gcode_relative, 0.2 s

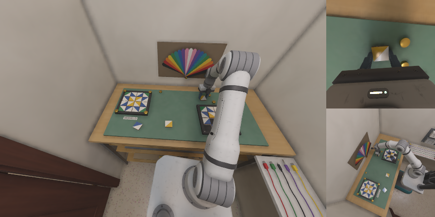R 673 -59 31, 0 0 -100, 26 -97 0, 47. Base. Camera -2 162 672, 61 10 -78, 16 -99 0

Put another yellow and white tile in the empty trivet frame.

G91 G1 X-1.5 Y-1.2 Z16.9 A0.0 B0.0 C0.0 S37.1
